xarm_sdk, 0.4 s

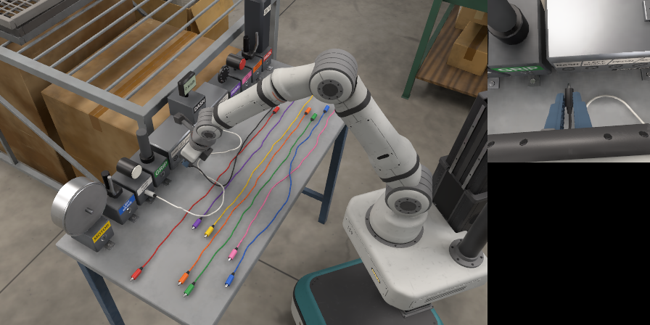R 579 -372 897, 29 -31 -91, -73 -68 0, 12. Base. Camera 711 588 1956, -21 -63 -75, -95 31 0
arm.set_servo_cartesian([578.8, -371.7, 897.0, 179.8, -25.0, -47.0])
arm.set_gripper_position(91)
base.move(0.0, 0.0, 0.0)

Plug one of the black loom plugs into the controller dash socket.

arm.set_servo_cartesian([580.6, -373.2, 893.7, 180.1, -25.4, -48.2])
arm.set_gripper_position(54)
base.move(0.1, 0.0, 0.0)
